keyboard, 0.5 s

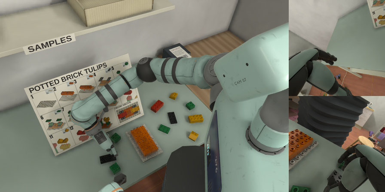R -87 824 443, 31 94 16, 47 0 -88, 24, tips 13 14 90, 13 65 91, 5 37 62. L -138 644 153, 0 100 0, 99 0 -16, 81, tips 13 10 103, 18 -89 104, 3 -90 105. Base. Camera 1630, 3 75 66, 100 -4 0

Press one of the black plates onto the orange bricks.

R> a32 f8 s25 i1 e10 l3 x1
